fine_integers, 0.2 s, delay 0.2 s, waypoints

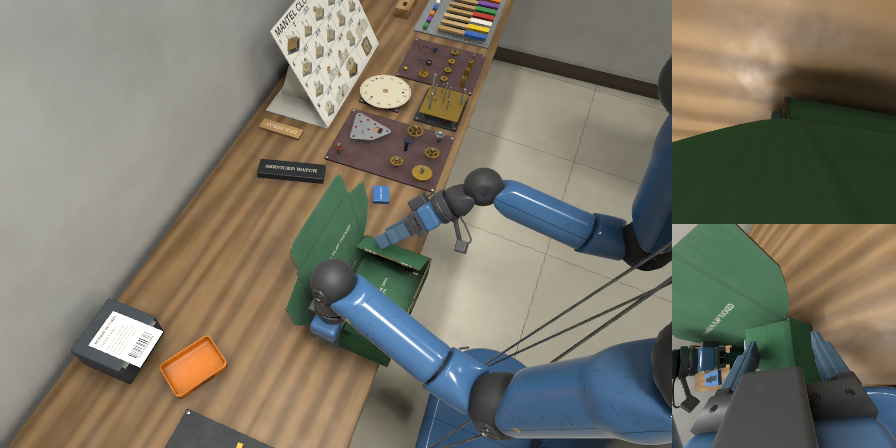R 460 -123 912, 69 40 -60, -8 -79 -61, 75. L 494 104 847, -2 0 -100, -9 -100 0, 13. Base. Camera 350 492 1806, 20 -55 -81, -93 -36 1
45980,-12349,91204,-23584,4127,-9126,7457,49411,10408,84722,31383,-1388,-256,1305,0,0,0

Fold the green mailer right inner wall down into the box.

46837,-10409,88704,-25669,3373,-10206,5926,49229,10337,84128,31411,-1448,-501,0,-18,-6,-1
